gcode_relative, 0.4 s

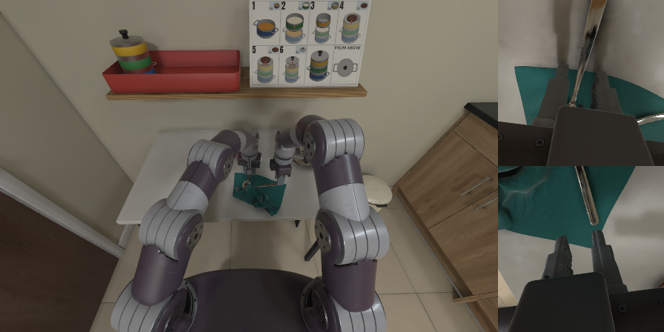R 505 -129 61, 0 -1 -100, 100 10 0, 25. L 580 -5 24, 13 -2 -99, -19 -98 -1, 27. Base. Head 0 48. Camera 22 -1 685, 67 0 -74, 0 -100 0

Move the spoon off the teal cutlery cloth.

T2 G91 G1 X-1.1 Y-0.4 Z-6.7
